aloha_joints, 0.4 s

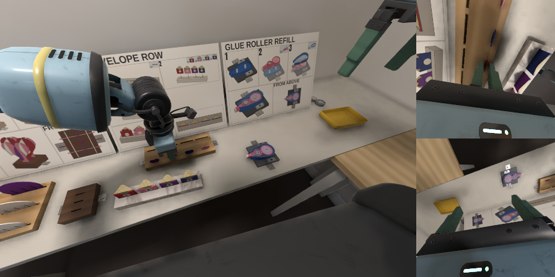R joints 22 125 29 103 127 -97 27, 418 -401 1102, 0 0 -100, 0 100 0, 110. L joints 144 15 -118 101 -72 66 -8, 481 42 845, 0 0 -100, -100 -8 0, 12. Torso joints 329. Base. Camera 213 -17 1224, 62 -14 -77, -23 -97 0
[2.512, 0.262, -2.053, 1.760, -1.258, 1.148, -0.144, 0.11, 0.391, 2.174, 0.514, 1.791, 2.219, -1.692, 0.473, 1.00, 0.329, 0.000, 0.000, 0.000]

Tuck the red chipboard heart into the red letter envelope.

[2.512, 0.262, -2.053, 1.760, -1.258, 1.148, -0.144, 0.00, 0.391, 2.174, 0.514, 1.791, 2.219, -1.692, 0.473, 1.00, 0.329, 0.000, 0.000, 0.000]
